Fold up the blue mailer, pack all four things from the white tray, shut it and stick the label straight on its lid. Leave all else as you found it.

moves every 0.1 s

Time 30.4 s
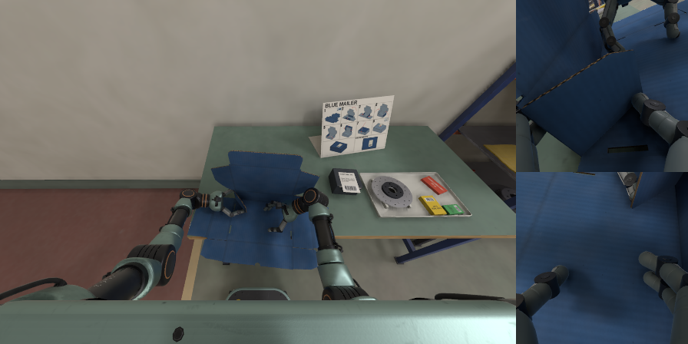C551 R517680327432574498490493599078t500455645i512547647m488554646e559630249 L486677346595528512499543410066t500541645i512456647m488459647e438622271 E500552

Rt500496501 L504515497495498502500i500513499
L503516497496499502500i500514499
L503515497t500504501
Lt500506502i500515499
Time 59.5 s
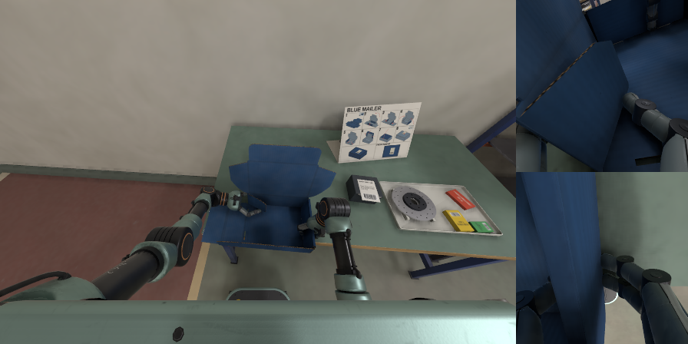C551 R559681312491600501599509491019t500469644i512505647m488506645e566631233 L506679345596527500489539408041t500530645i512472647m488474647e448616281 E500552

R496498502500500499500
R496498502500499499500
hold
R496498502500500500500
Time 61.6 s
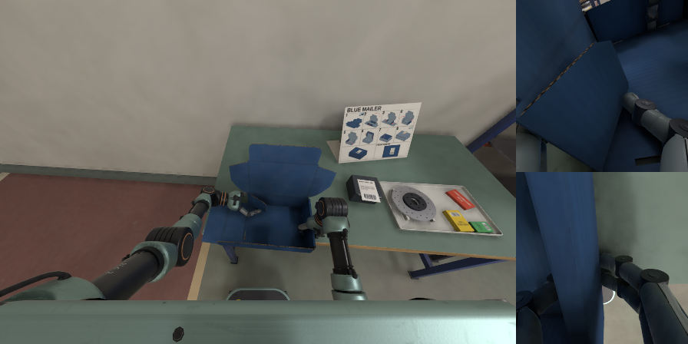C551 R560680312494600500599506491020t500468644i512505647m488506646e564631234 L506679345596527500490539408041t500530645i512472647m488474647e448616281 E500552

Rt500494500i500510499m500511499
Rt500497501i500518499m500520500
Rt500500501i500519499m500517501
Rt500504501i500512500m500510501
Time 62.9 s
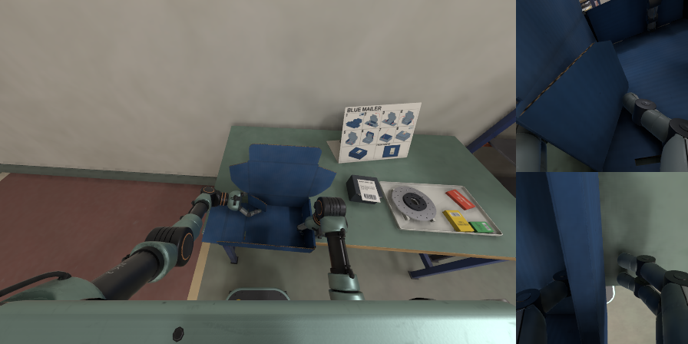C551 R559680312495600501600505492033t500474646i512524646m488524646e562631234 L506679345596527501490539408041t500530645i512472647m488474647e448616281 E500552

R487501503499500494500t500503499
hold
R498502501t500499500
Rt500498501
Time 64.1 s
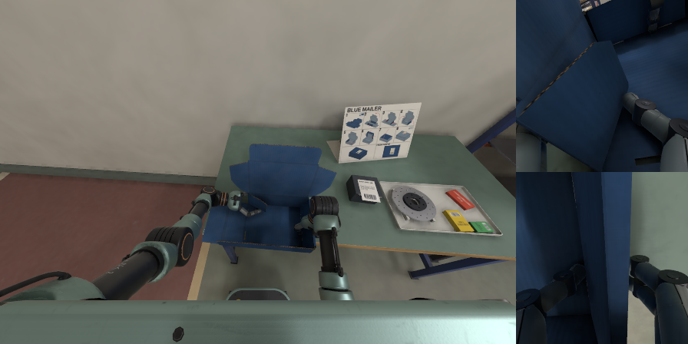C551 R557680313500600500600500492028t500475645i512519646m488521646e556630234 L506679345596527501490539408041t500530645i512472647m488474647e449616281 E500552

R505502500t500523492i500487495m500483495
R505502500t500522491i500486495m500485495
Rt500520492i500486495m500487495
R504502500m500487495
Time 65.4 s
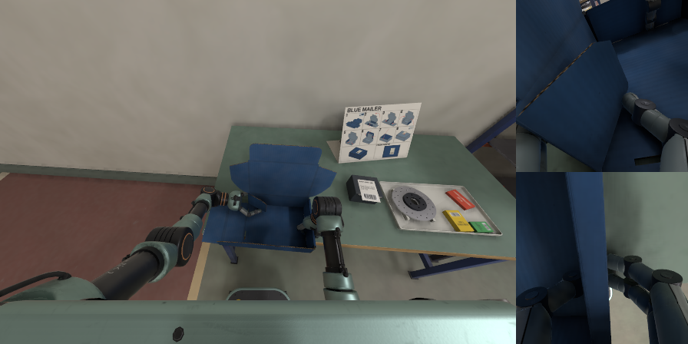C551 R558681313498600500600502492007t500486643i512510645m488511644e559630234 L506679345596527501490539408041t500530645i512472648m488474647e449616281 E500552

R503499500
R503499501500500501500t500517493i500488496m500489496
hold
R502499501
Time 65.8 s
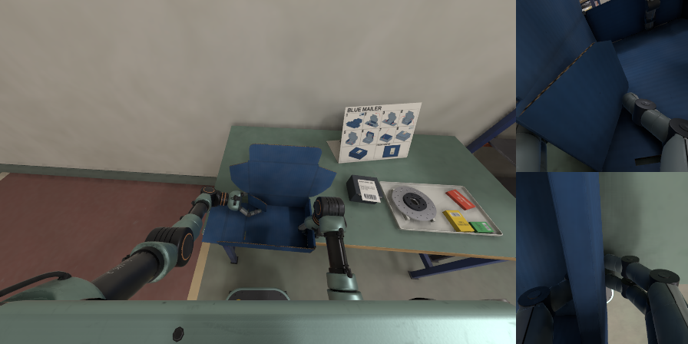C551 R559680313497600500600504492004t500487644i512508645m488509644e561631234 L506679345596527500490539408041t500530645i512472647m488474647e449616281 E500552

R502499500500500499500
Rt500518491m500489495
R502500501499500499500
hold
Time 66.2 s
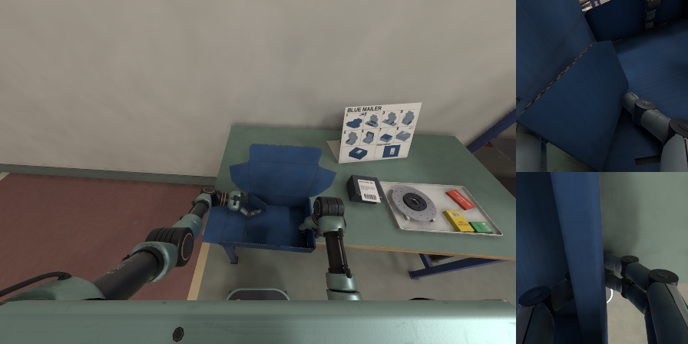C551 R559680313498600500600502492004t500487644i512508645m488509644e561631234 L506679345596527501490539408041t500530645i512472647m488474647e449616281 E500552

R502500500500500499500
hold
hold
R502502500500500499500
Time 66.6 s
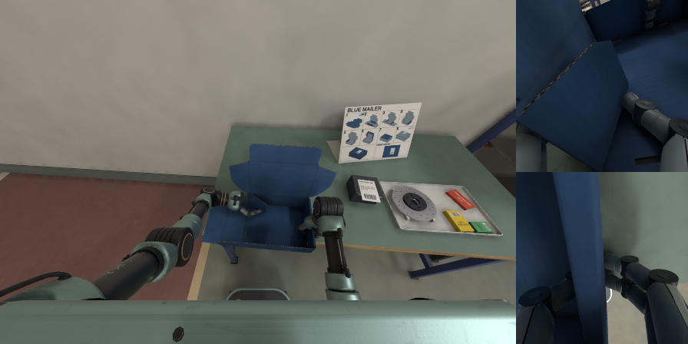C551 R559680313498600500600502492004t500487644i512508645m488509644e560631234 L506679345596527501490539408041t500530645i512472647m488474647e449616281 E500552

R501503500499500498500
R501505500
R501507500
hold
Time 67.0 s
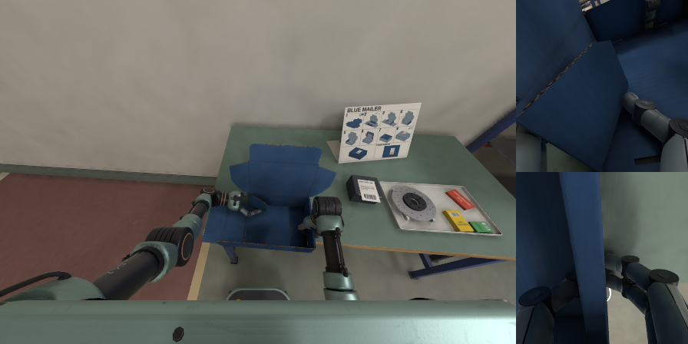C551 R559681313499600500600501492004t500488643i512509645m488509644e559630235 L506679345596527501490539408040t500530645i512472647m488474647e449616281 E500552

Rt500517492i500488494
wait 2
R501504501t500508497i500494498m500494498
R500501501500500500500t500499500i500500501m500499500
R500499501t500498500i500501500m500501500
R500499501t500497500i500503500m500503500
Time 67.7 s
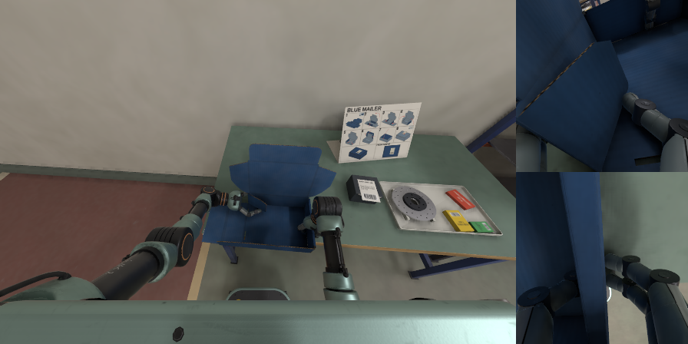C551 R559680313499600500600501492007t500486644i512510646m488510645e559630234 L506679345596527501490539408041t500530645i512472647m488474647e448616281 E500552

R500498501t500497500i500504500m500504500
R500498501t500493500i500510500m500509500
R500498501t500492501i500510501m500509501
Rt500494501i500508501m500508501
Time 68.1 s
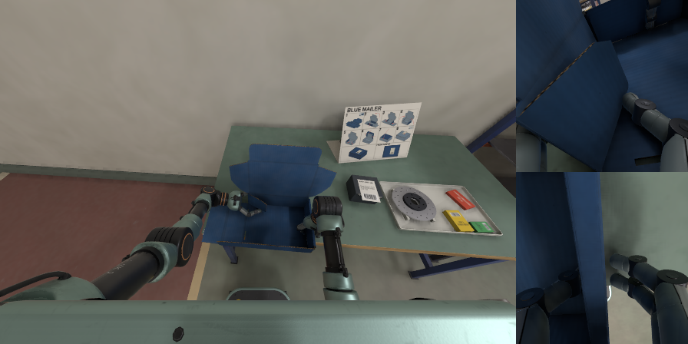C551 R558680313499600500600501492021t500480644i512518646m488518645e558630234 L506679345596527501490539408041t500530645i512472647m488474647e449616281 E500552

Rt500497501m500505501
Rm500503501
R500499501500500502500t500499501i500502500
R500490504501500510500
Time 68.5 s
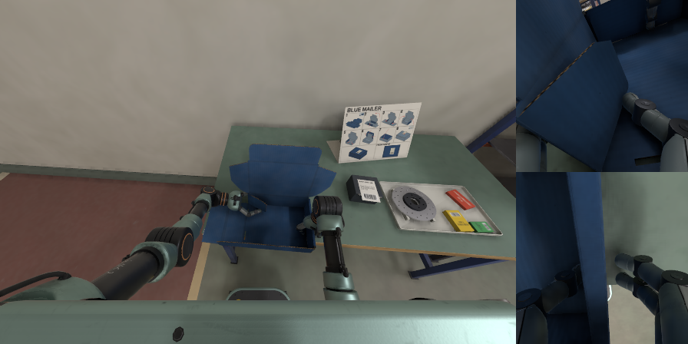C551 R558679313499600500600501492028t500477645i512522646m488522646e559630234 L506679345596527501490539408041t500530645i512472647m488474647e449616281 E500552

R501479506502500519500i500501500
R502471506503500524500
R502466505505499525500
R502463502507499522500
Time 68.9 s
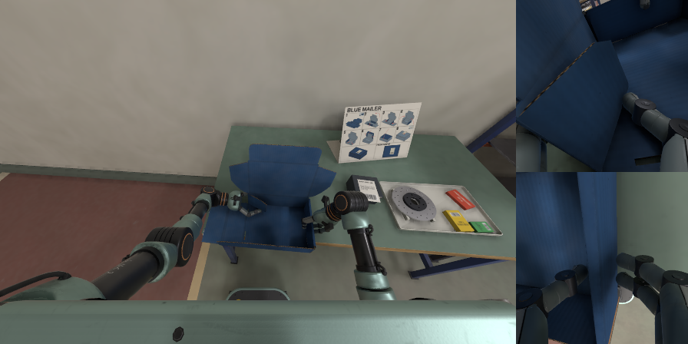C551 R558668315468595505594532493030t500476646i512523646m488523646e583629235 L506679345596527500490539408041t500530645i512472647m488474647e448616281 E500552

R501461499509499518500
R495470499507499512500
R488484501503500507500
R488497502
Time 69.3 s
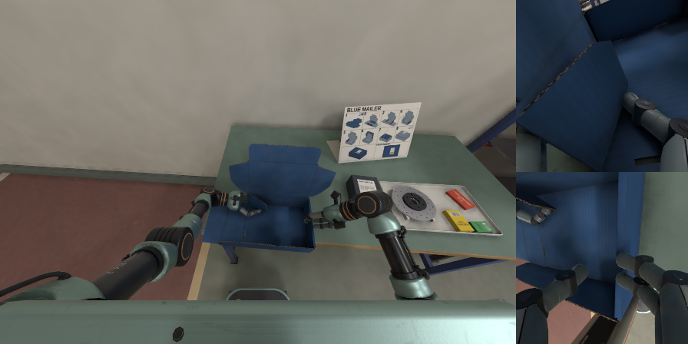C551 R555655315451586513587549498030t500476646i512523646m488523646e599623232 L506679345596527501490539408040t500530645i512472647m488474647e448616281 E500552

R494505502
R499510501
R500511501
R500509501
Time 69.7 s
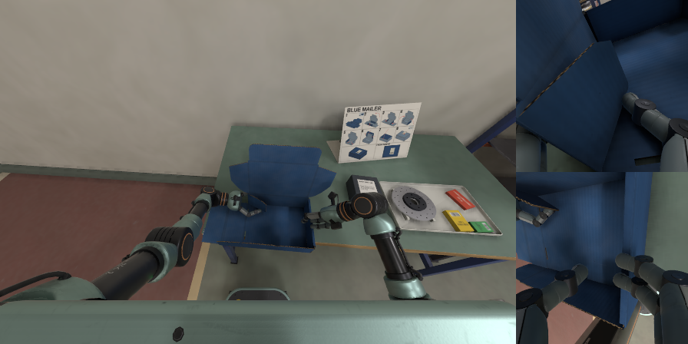C551 R554658315451586513587550498027t500476646i512521646m488519645e596624232 L506679345596527501490539408040t500530645i512472647m488474647e448616281 E500552

Rm500505503
Ri500503502m500507504
Ri500504502m500509504
Ri500505502m500510504
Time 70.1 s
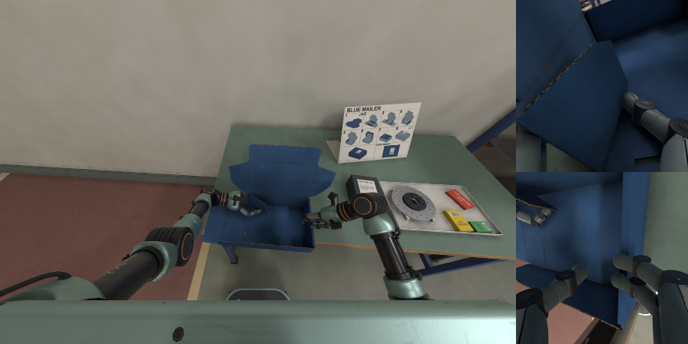C551 R554658315451586513587549498026t500476646i512520646m488517645e596624232 L506679345596527501490539408040t500530645i512472647m488474647e448616281 E500552

Rm500511504
R495506502500499500500i500506502m500513504 L495509500 B500499499
R490507503i500506502m500514504 L489509500502498502500 B499496495
R484507505500499501500i500506502m500514504 L482509501502497502500 B499492491
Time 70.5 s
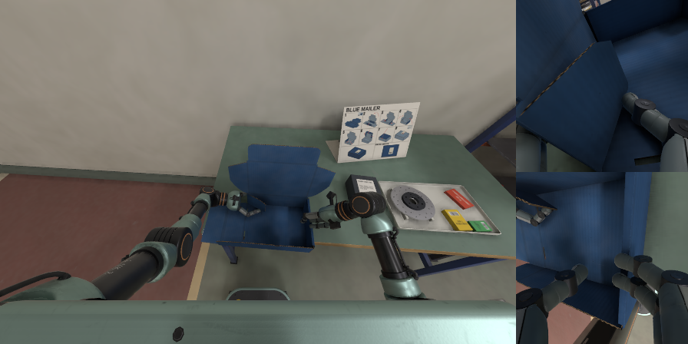C551 R553658316452587513587549499027t500476646i512521646m488519645e593626233 L504679345596527501490539408040t500530645i512472647m488474647e448617281 E500552

R480507507499498501500i500506502m500515505 L476509501501496502500 B499490488
R477507507499497501500i500506502m500515505 L473509501501496501500 B498488486
R475508508499497501500m500516505 L470509501502496501500 B498487484
R475508507500497501500m500516504 L471509500502496502500 B498487484
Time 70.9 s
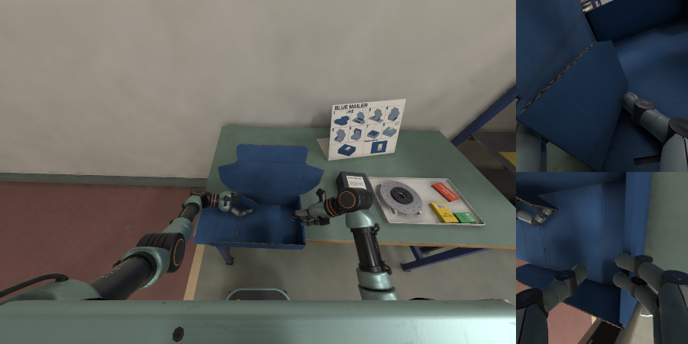C551 R544657318451587511587549502028t500476646i512522647m488519646e578630237 L494679346596527506495539408040t500530645i512472647m488474647e442619278 E500552

R477508506500497501500m500517504 L474509500502496502500 B498488485
R480508506i500506501m500518504 L477509500 B498489487
R486508504499498500500m500519504 L483509500501498502500 B499492491
R492508502i500507501m500520504 L491509500501498502500 B500496495
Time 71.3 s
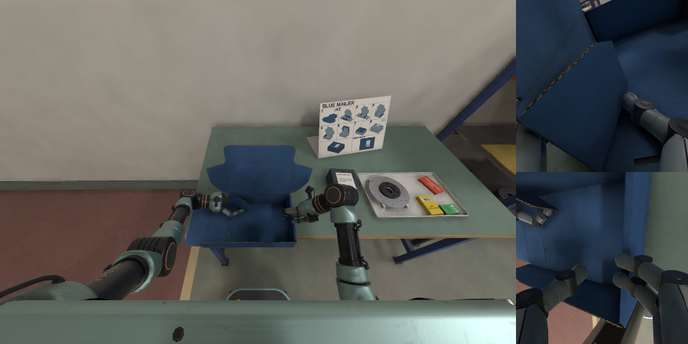C551 R535657320450586509587549506028t500476646i512522647m488519646e566631240 L485679346596527509497539408040t500529645i512472647m488474647e437619276 E500552

L496509500
R499508501m500521504
Rm500522504
hold
Rm500522504
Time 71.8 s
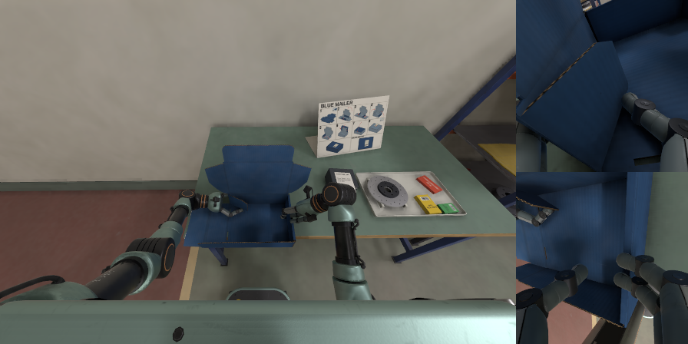C551 R535657320451587509587549506029t500476646i512524647m488521646e564631240 L484679346596527509498539408040t500530645i512472647m488474647e437620275 E500552

Rm500523504
hold
Rm500524504
hold
Ri500505501m500525504
R501498503501498500500t500502499i500501500m500507502 L500501502500500500500
R501492504504494501500t500506498i500496499m500499500
R502491507509489502500t500510497i500490498m500491498
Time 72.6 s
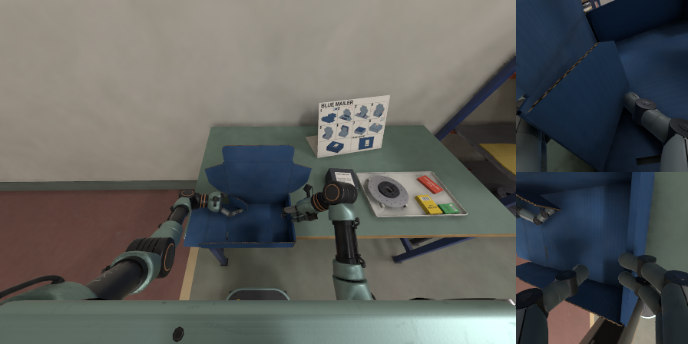C551 R535655320450586508587549510030t500478645i512525647m488526648e565631240 L484678345596526508498538407041t500532645i512474647m488474647e437620274 E500552

R502494508514482503500t500514495i500487496m500485495 Lt500500501i500495500m500495500
R501499510517478503500i500490497m500488496 Lt500508501i500486500m500487500
R500501512518477503500t500492503i500503501m500504501 Lt500512500i500485500m500486500
R498502513518477503500i500507503 Lt500515500
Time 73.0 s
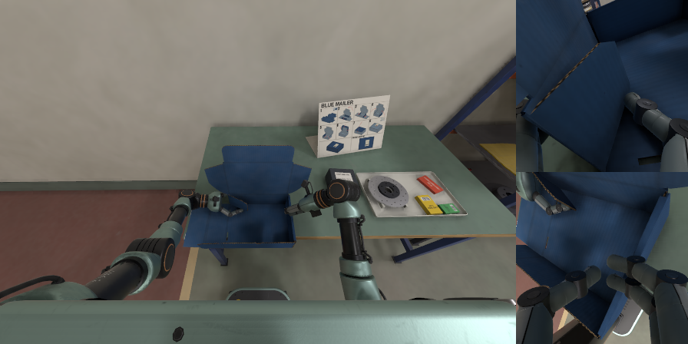C551 R535654325443582512576546546007t500489641i512514644m488513644e571630242 L484678345596527509498539408052t500533645i512464647m488464647e437620274 E500552

R494503510517476504500t500489504 Lt500515500
R489505505516476505500 Lt500515500
R484509502515476506500 Lt500516500
R479513500514475507500 Lt500516500
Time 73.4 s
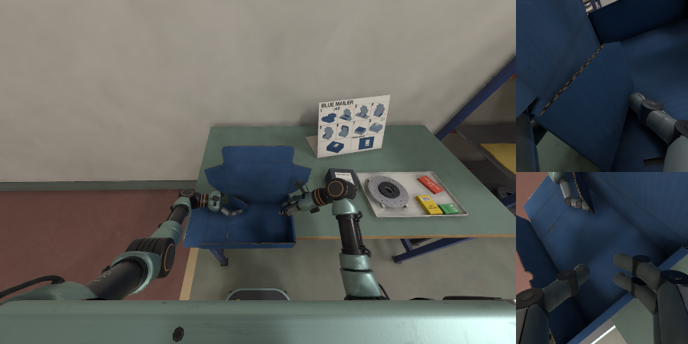C551 R530657327434574508550536579025t500478645i512521647m488520646e571630245 L484678346596526509498539408062t500538645i512459647m488459647e437620274 E500552

R476517500514475507500 Lt500516500
R474522500514474507500
R473524500513474505500 Lt500516501
R474525500512477502500 Lt500517501
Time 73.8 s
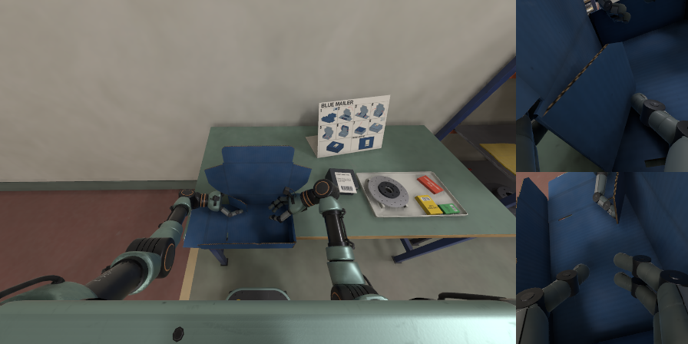C551 R520664327426567497517523596026t500478645i512521647m488521646e563629251 L484678346596526509498539408063t500539645i512459647m488459647e437620274 E500552

R477526500510481501500
R483525499507488500500 Lt500517500
R491523499504495499500
R497519499
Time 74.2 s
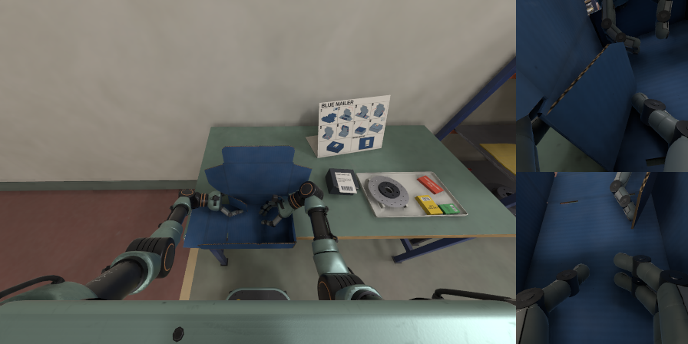C551 R511677327427567488493511599026t500478645i512521647m488521646e557628255 L484678346596526509498539408065t500541645i512459647m488459647e437620274 E500552

R499516499500500499500 Lt500517500
R500513498
R501512496m500504503 Lt500517499
Rm500506504 Lt500517499
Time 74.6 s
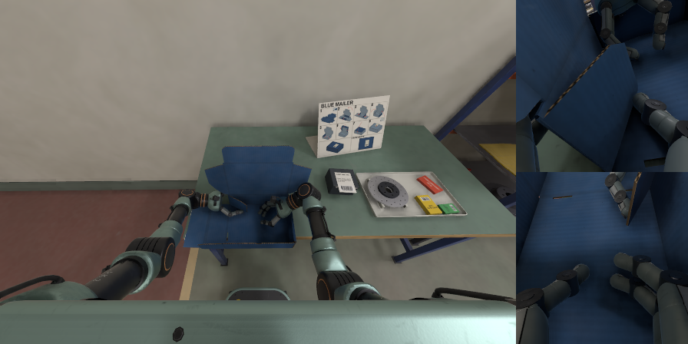C551 R510679329427567489493508599023t500478645i512521647m488516643e557628257 L484678346596526509498539408066t500542646i512459647m488459647e437619275 E500552

Rm500508505
Rm500510506
Rm500511506 Lt500521498i500495500m500494500
Rm500512507 L498503498503499502500t500524497i500493500m500493500
Rm500513507 L495499501507498503500t500525497
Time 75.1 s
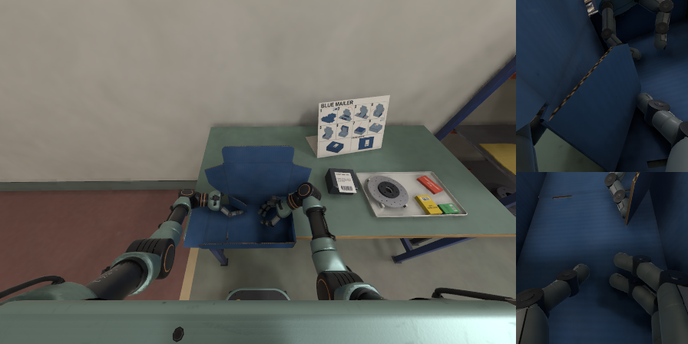C551 R510679329427567489493508599023t500478645i512521647m488515644e557628257 L484677347596526511499541409076t500547645i512455647m488454647e437620274 E500552

Rm500515507 L488494501t500523497
Rm500516506 L480491499502500501500
Rm500517506 L475490497498500501500t500512498
Rm500518506 L472490497494500501500t500501500
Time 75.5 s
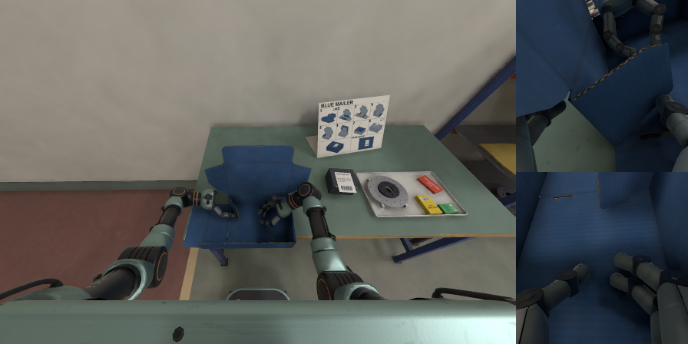C551 R511678329427567489493508599023t500478645i512521647m488516645e557628257 L476673346595528512499542409098t500567643i512453647m488453647e433622269 E500552

Rm500520506 L472492496493500502500t500486503
Rm500521506 L471494495493501503500t500483503
Rm500522506 L473496491490498505500t500486502
Rm500523506 L477497487485493505500
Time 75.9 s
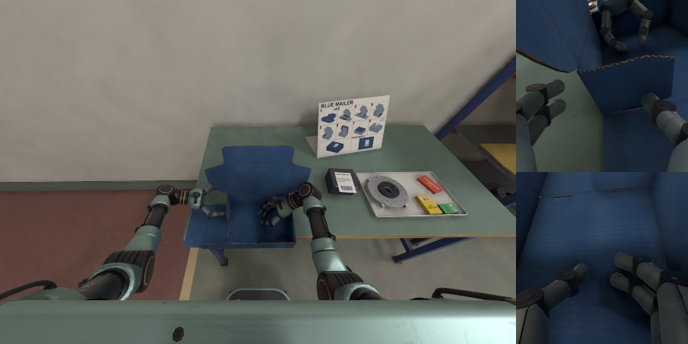C551 R511678329427567489493508599023t500478645i512521647m488516645e557628257 L464671343593535509499529404082t500551646i512453647m488453647e425621267 E500552

Rm500524506 L482497481480486505500t500497500
Rm500525506 L487496477477482505500
Rm500526506 L490495475477480505500
Rm500527506 L491495477477480504500
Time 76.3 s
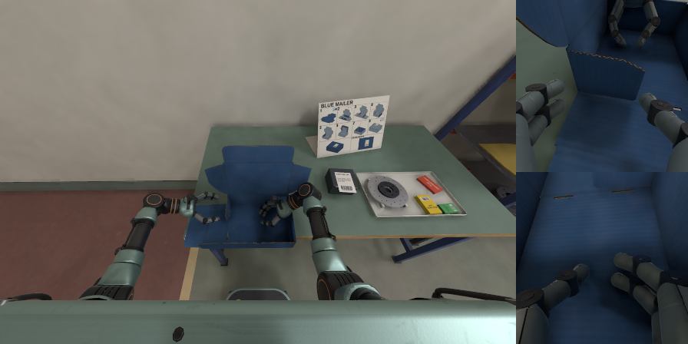C551 R511678329427568489493508599024t500478645i512521647m488517645e557628257 L458669333586547520524497403080t500550645i512452647m488453647e418624248 E500552

Rm500527506 L491496477476479504500
Rm500528506 L491497478476479504500
L490497477476479505500
Rm500529506 L490496478476480504500
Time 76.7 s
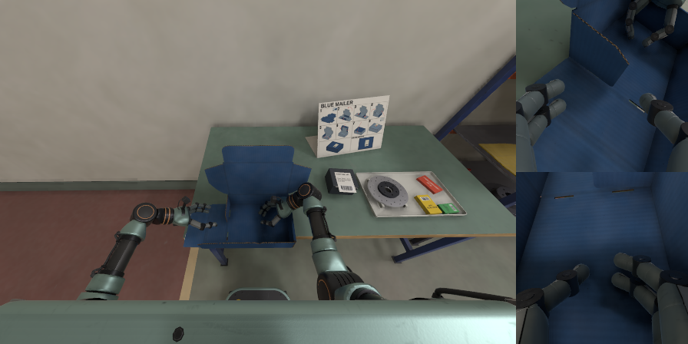C551 R511678329427568489493508599024t500478645i512521647m488518645e557628257 L454668323575560526553468421080t500550645i512452647m488453647e410622231 E500552

L491496478477479503500
L493497478477477502500
Rm500530506 L495498480479476501500
L495498480480475500500
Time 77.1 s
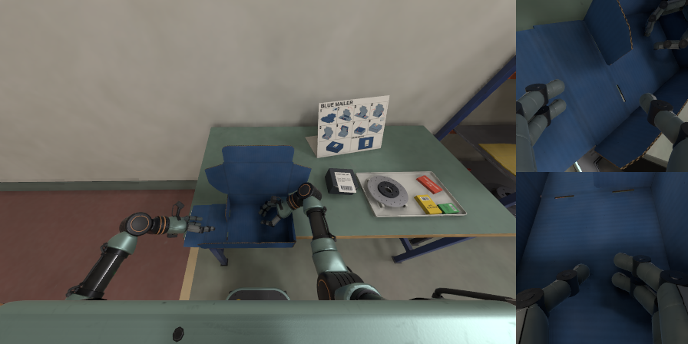C551 R511678329427568489493508599025t500478645i512521647m488518646e557628257 L451667314564571529575450458080t500550645i512452647m488453647e403616220 E500552

Rm500530505 L496497480480475499500
Rm500531505 L496497480479475499500
L498498479480475499500
Rm500531505 L500498476481474499500
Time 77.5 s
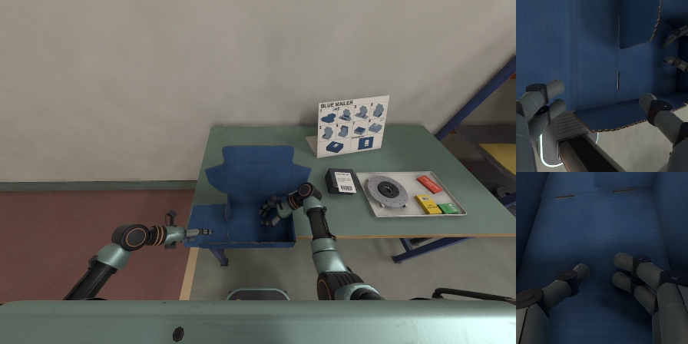C551 R511678329427568489493508599025t500478645i512521647m488519646e557628257 L449666305555578529582443498080t500550645i512452647m488453647e398610212 E500552

L505498472482473500500
L509498469482473500500
Rm500532505 L517499480488481500500
L527500497495492500500
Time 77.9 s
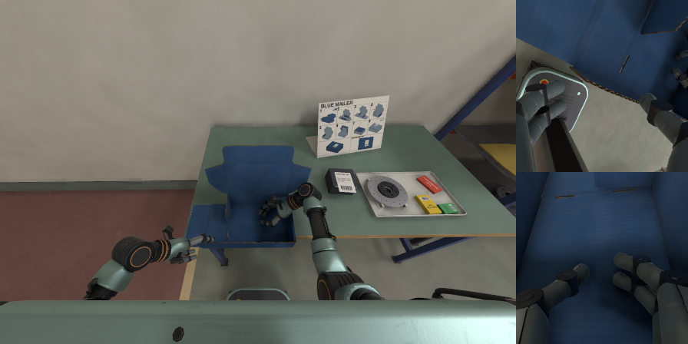C551 R511678329427568489493508599025t500478645i512521647m488519646e557628258 L455665293545585529574447541080t500549645i512452647m488453647e402608202 E500552

L531500510499501500500
R500514498497500499500m500532504 L531500515500506500500
L524499519502514500500
L518499525505523500500
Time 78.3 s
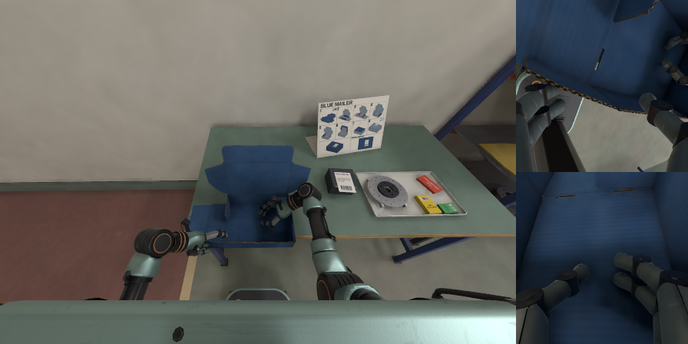C551 R510678329427568489493508599025t500478645i512521647m488520646e556628257 L465665298547584526578446532080t500549645i512452647m488453647e428623206 E500552

L516498526507527499500
L519498525507528497500
L525497521506525495500i500502500
L530496518505522493500
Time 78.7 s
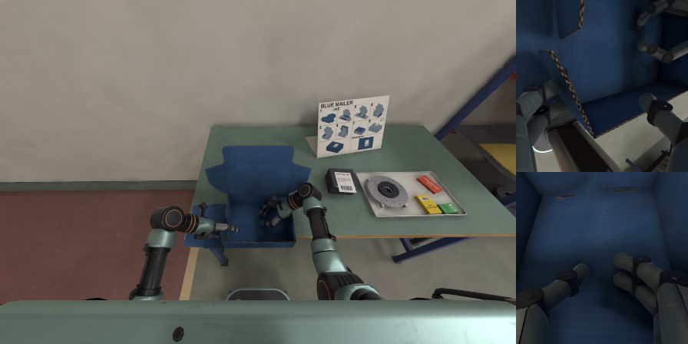C551 R511678329427568489493508599025t500478645i512521647m488520645e557628257 L476663308560579512580441491081t500550645i512450647m488453647e437629222 E500552

L531497513500514490500i500503499
L532499509495505488500
L529500502488498488500i500501500
L525500495480494489500i500499500
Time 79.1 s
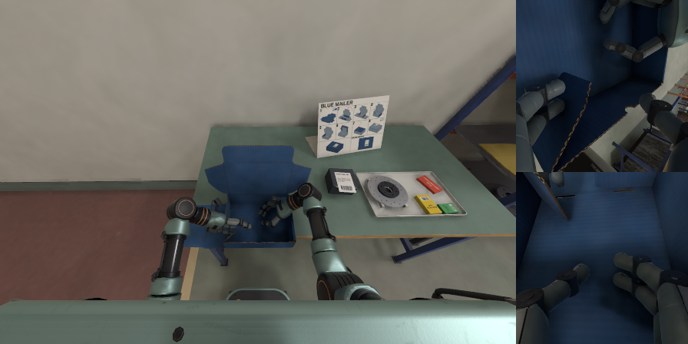C551 R511678329427568489493508599025t500478645i512521647m488520645e557628257 L489662310573568500568427494081t500550645i512453646m488451647e447631231 E500552

Rm500531505 L516500494482494492500
L506501498m500502500
hold
hold
